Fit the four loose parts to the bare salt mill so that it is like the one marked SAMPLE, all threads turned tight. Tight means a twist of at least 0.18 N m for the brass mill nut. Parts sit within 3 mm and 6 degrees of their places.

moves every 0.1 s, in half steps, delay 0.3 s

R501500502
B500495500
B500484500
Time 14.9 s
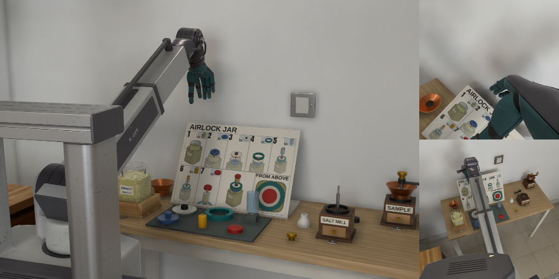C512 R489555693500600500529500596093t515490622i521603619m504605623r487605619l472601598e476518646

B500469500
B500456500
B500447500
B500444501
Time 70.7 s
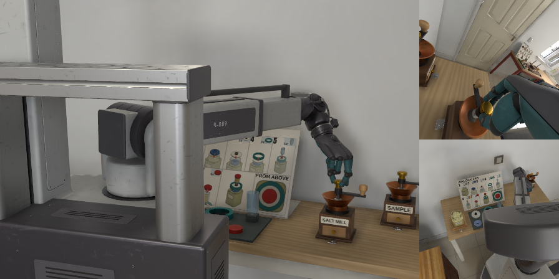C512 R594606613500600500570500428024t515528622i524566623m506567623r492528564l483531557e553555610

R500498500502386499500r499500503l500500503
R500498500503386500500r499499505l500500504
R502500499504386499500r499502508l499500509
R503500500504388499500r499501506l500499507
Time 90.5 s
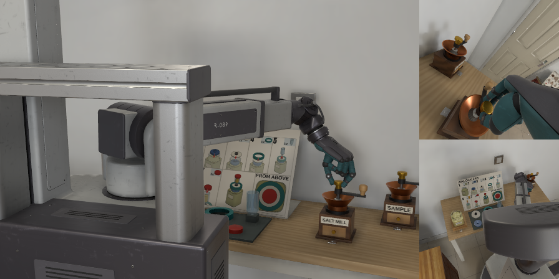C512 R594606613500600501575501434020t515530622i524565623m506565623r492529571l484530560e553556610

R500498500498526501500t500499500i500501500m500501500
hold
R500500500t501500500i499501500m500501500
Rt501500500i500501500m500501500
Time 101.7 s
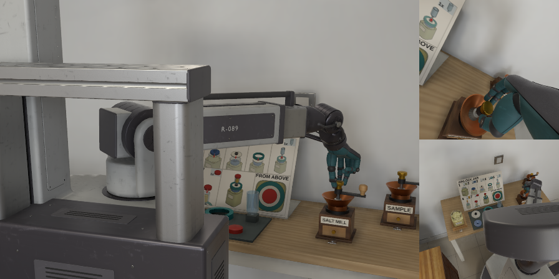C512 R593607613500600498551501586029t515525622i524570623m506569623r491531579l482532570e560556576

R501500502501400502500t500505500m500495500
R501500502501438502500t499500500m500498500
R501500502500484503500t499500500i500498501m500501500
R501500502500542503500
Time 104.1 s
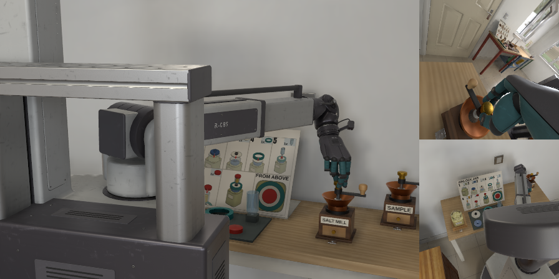C512 R594607613500600500514500401022t516528622i525564623m506566623r492529568l483530559e568556622

Rt499498500i500503500m500503500
Ri500503500m500502500
Rt500498500
Rt500500499i500502500r500501503l500500502
R501500502500492500500r500502504l499501505
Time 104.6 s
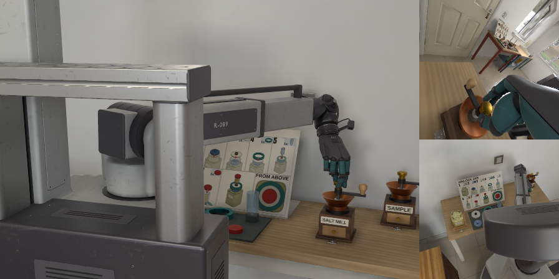C512 R594606613500600500515500401028t516526622i524567623m506569623r492529569l483530559e568556622

R501500502500456500500t499501500i499501500r499502506l499500504
R500500503500416500500r499501505l499501507
R498500501500396500500l500502507
R497500500500392500500r500500502
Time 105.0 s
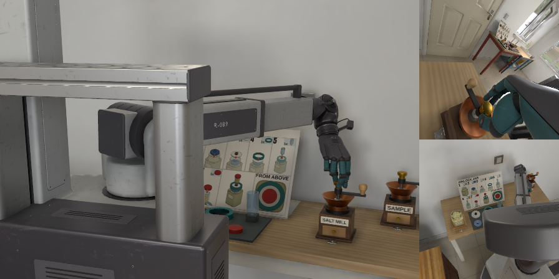C512 R594607613500600500528500404029t516526622i524569623m506569623r492531574l483531563e565556621

R500500500500392500500
R500500500502392499500
R498500501502392499500
R498498501503392498500
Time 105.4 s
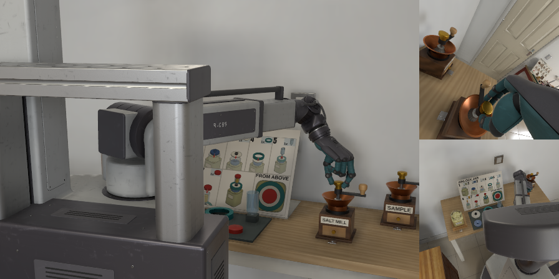C512 R594607613499600499587501451028t515526622i523569623m506569623r491531578l482532569e551556606

R500498500504392499500l500500501
R502498499503392500500
R503500500503392500500
R503498500504392499500l500500501
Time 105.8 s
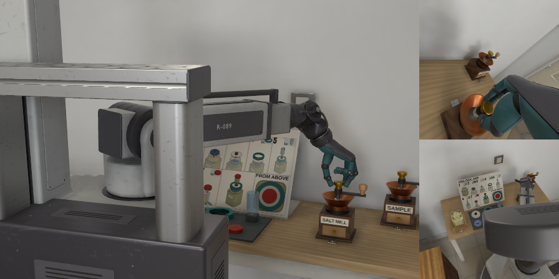C512 R593607613499600499596501529028t515526622i523569623m506569623r491531578l482532569e549556587

R501498502504394499500
R502498503503392500500t500502500i500495500m500498500
R502500503501390502500t500505500i500492499m500494500
R501498502502398503500t500505500i500492499
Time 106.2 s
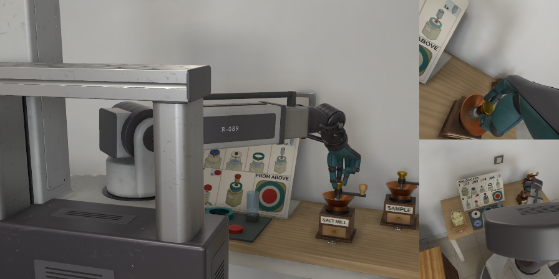C512 R593607613500600499547501588028t515526622i523569623m506569623r491531578l482532570e561556575

R501498502502436503500t500501500i500498500m500497500
R503498500502476503500t500506498i500497500m500498499r500500499
Rt500512496i499494499m500495498r500499496l501500497
Rt501516494i499491498m500492496l502499496
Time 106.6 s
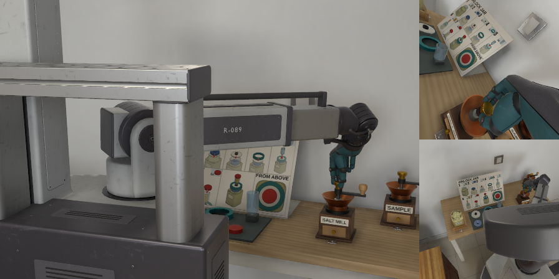C512 R594607613501600500482501598023t516528623i524564623m506565624r491531578l482532570e579556576

R500500503500506500500t501518493i498489497m500491495r500499496
R500500503500544500500t502527488i497484495m499486493r500499496l501499496
R500500503497586500500t503529487i497483495m499485494r500499496l501499496
R498498501497608500500t503530486r500499496l501500496
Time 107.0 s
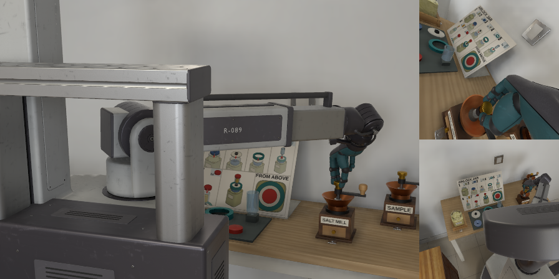C512 R594607613500600500482500598020t516529622i524564623m506565623r491530575l483531566e580556575

R501498502499612498500r500499496l501500496
R501500502500610497500t504529487i497483495r500499496l501500497
R501500502500608497500r500499496l500500497
R501498502498596497500r500499496
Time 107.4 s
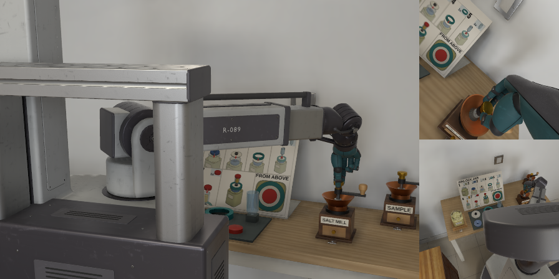C512 R594607613499600499551501586019t514530621i524564623m506564623r492529571l483531561e562556575

R501498502498582497500
R501498502499562498500t505529487r500500497l500500499
R500498500499544498500
R500498500497536500500
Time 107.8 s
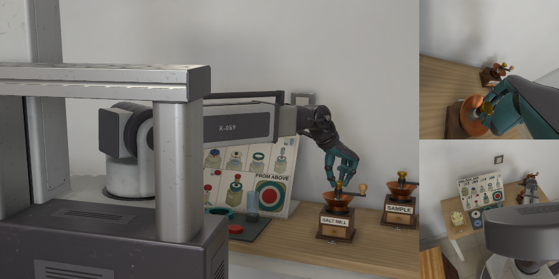C512 R594607613500600500595500532019t514530621i524564623m506564623r492528567l483531558e549556585

R501498502497534500500
R501498502500534500500i497482495r500501498
R500498500500534500500
R500498500498534501500
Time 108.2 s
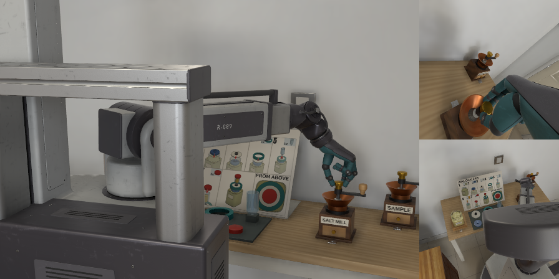C512 R594607613500600500600500503019t515530622i524564623m506564623r492528566l483531557e547556592

R501498502498536501500
R500498500500536500500
R500498500500534500500
R500498500498534501500
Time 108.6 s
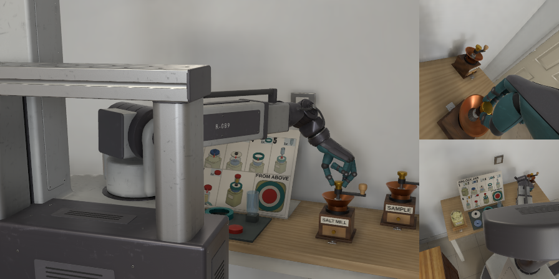C512 R594607613500600500597500477019t515530622i524563623m506564623r492529565l483531557e547556599

R500498500498534501500
R500498500500534500500
R500498500500534500500
R500498500498534501500
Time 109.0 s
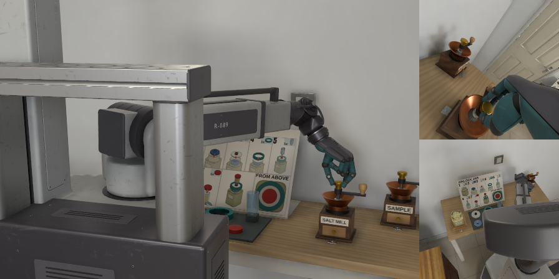C512 R594607613500600500588500453019t515530622i524563623m506564623r492529565l483531557e550556605

R500498500498536501500
R500498500500536500500
R500498500500534500500
R500498500498534501500
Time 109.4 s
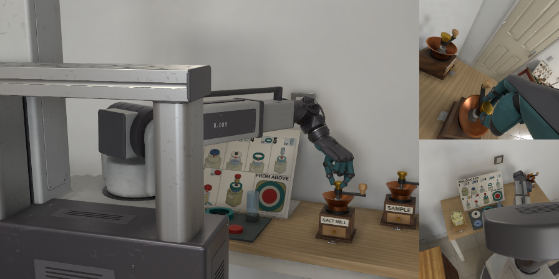C512 R594607613500600500573500432019t515530622i525563623m506564623r492529565l483531557e553556611

R500498500498534501500
R500498500500534500500
R500498500500534500500
R500498500500536500500
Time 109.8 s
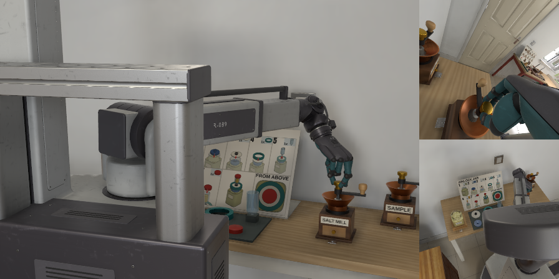C512 R594607613500600500553500415019t514530622i525563623m506564623r492529565l483531557e558556617

R500498500498536501500
R498498501500536503500t507530487r500500498
R498498501501534502500
R497498500500532500500
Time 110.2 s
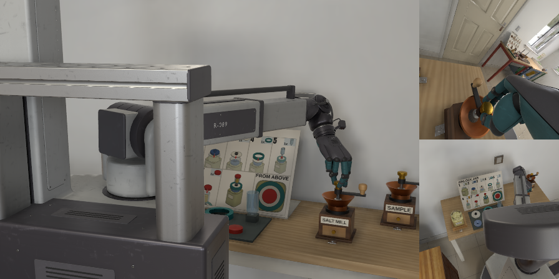C512 R594607613501600500529499404018t513530622i525562623m506564623r492529565l483531557e564556621

R497498500500530500500t509530486
R498498501500520500500
hold
hold
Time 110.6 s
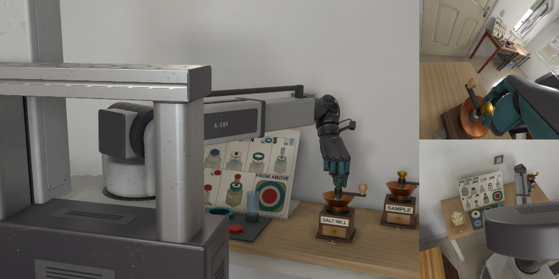C512 R594607613500600500506500400018t512530622i525562623m506564623r492529564l483531557e570556623

Rt508523490i497487496m500489495
Rt503508498i499496499m500496499r500500499
Rt500499500i500501500m500501500r500500501
Rr499500500
Rm500501500r500500499
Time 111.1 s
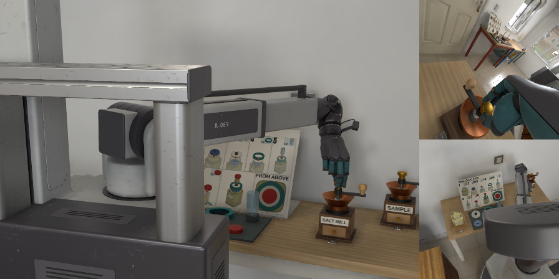C512 R594607613500600500503500400019t512530622i525563623m506565623r492529564l483531557e571556623

Rt500500499i499500500r500500499
Rt500498499i499502500m500503499
Rt501495500i499506500m500505500r500500503l500500503
Rt502497501i499506500m500504500r500499505l500500505
Rt502499501i499503500m500501500r499502509l500501510
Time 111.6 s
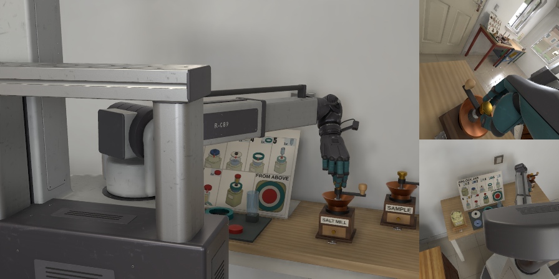C512 R594606613500600500503500400024t512527621i525566623m506567623r492528565l483531557e571556623

R500500500500494500500t502501500m500499500r499502507l500501506
R500502500500458500500t501502500i500499500r500501504
R501502502500420500500i500499500r500501503l500501502
R498500501500402500500i500499500r500501503l500501502
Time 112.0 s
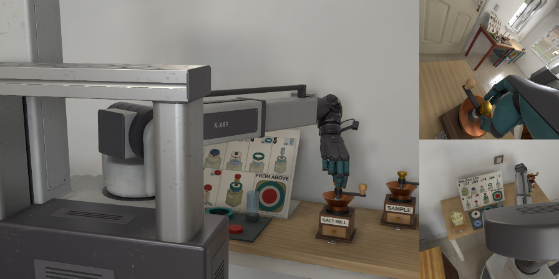C512 R594606613500600500504500400031t514525622i524570623m506570623r492530573l482531565e571556623

R498498501500398500500t501501500i500497500m500498500r499502503l500501505
R498498501500398500500t501505500i500494500m500495500
R498498501502404499500i500494500m500495500
R498500501500438497500t500502500i500493499m500495500
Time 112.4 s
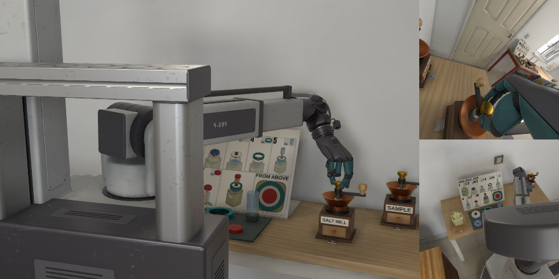C512 R594607613499600500565501424028t515526622i524569623m506569623r491531577l482532568e556556614

R500500500500476497500t500503499i500496499m500499499
R501500502t500508497i499494499m500497498r500499497l500500499
Rt501515495i498492498m500495497r501499496l501499496
Rt501519493i498490498m500492497
